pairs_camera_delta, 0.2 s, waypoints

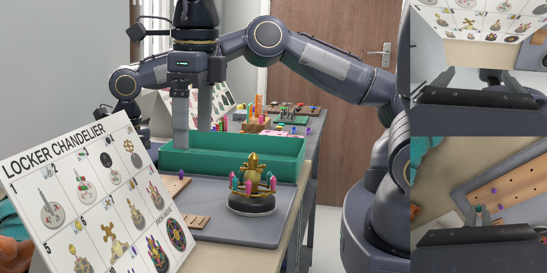R -174 104 1240, -3 97 23, 61 -16 78, 12. L -18 -7 843, -2 97 22, 27 -21 94, 110. Base. Camera 461, 2 -97 -22

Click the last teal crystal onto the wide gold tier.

R: position x=+43 y=-25 z=-2 rotation rx=-0.1 ry=+0.0 rz=-0.2 grip=-12 | L: position x=+0 y=+0 z=+0 rotation rx=+0.0 ry=+0.0 rz=+0.0 | base forward=+0 left=+0 turn_left=+0.0
